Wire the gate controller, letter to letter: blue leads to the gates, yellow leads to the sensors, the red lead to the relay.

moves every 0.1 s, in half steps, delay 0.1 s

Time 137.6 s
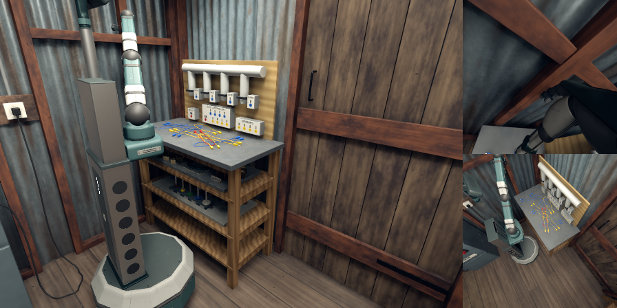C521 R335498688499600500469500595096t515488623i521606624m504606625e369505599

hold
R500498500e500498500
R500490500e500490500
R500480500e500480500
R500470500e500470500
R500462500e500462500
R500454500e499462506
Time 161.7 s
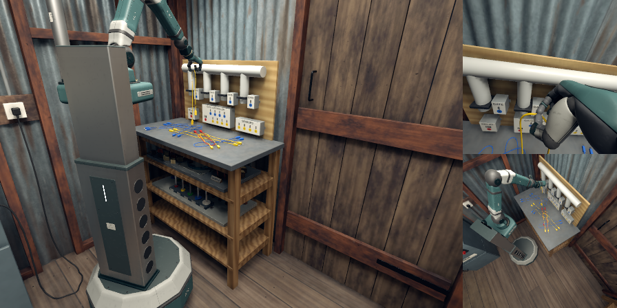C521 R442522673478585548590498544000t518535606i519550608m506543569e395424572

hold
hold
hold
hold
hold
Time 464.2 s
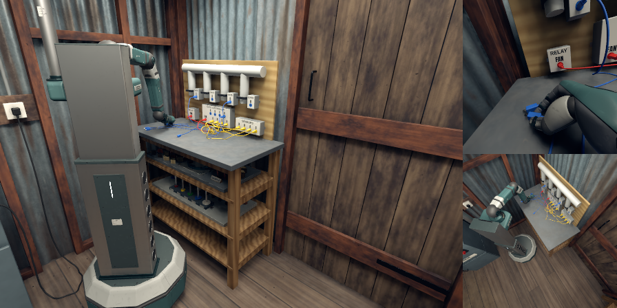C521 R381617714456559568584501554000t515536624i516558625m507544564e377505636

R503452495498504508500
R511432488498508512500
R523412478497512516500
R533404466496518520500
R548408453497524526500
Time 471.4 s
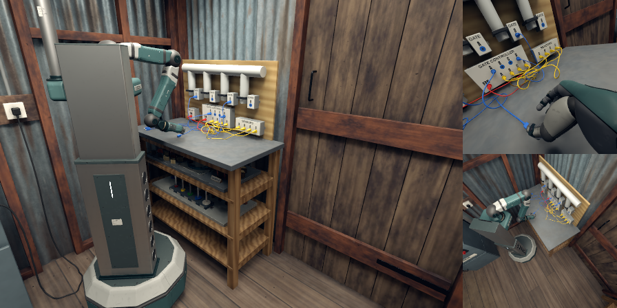C521 R418609629498551586599514494019t515523624i515571625m506543574e418504616

hold
hold
R499506514500498500500
R500514531500494500500
R499526543500492502500
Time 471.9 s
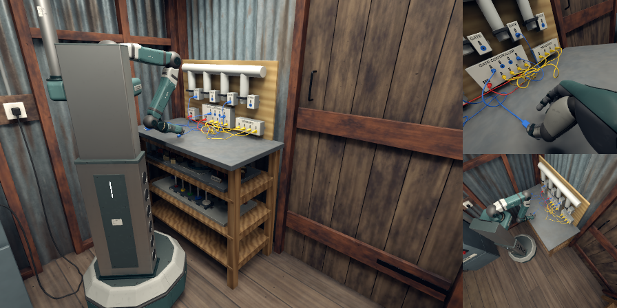C521 R417611630497550586599514496019t515523624i515571625m506543574e417506617

R499534545500492500500
R498530530500494500500
R499522514
R501510504
R500504500
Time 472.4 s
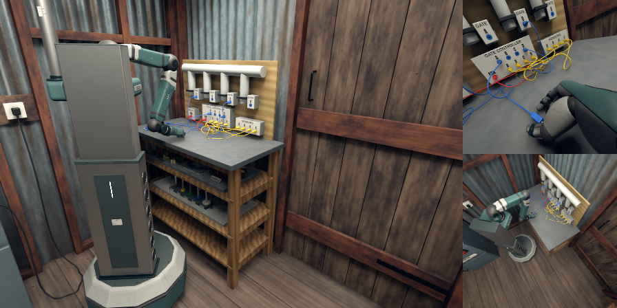C521 R417618638492550586599514501019t515523624i515570625m506543574e414509619

hold
Ri499501500
Rt500504500i499496500
hold
hold
Rt501503500i500495500
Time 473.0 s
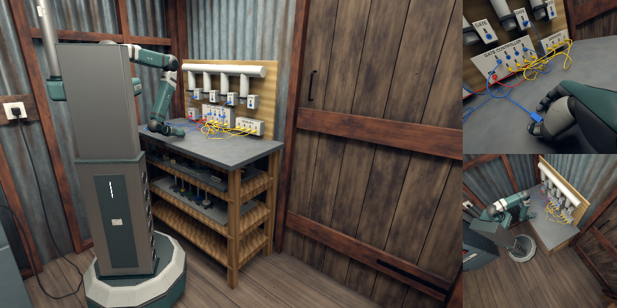C521 R417618638493550586599514501014t515527624i515567625m506543574e414509619

Rt500503500
Ri500495500
Rt500503501i500495500
Rt500503501i500495500
Rt500504500i500495500
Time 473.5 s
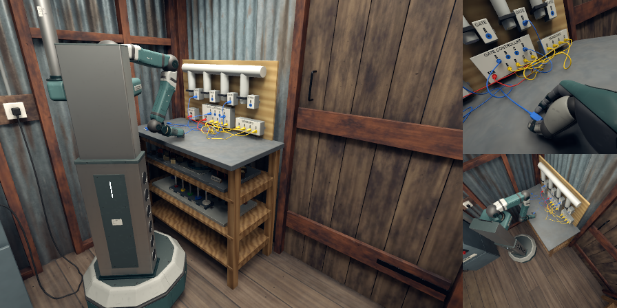C521 R417618638492550586599514501007t515530625i516561626m506543574e414509619

Rt500506500i500494500
Rt500503499i500497499
Rt501504499i501496498m500500498
R500500500498498500500t500506498i501494498m500500497
R500498502490496498500t500507499m500500497
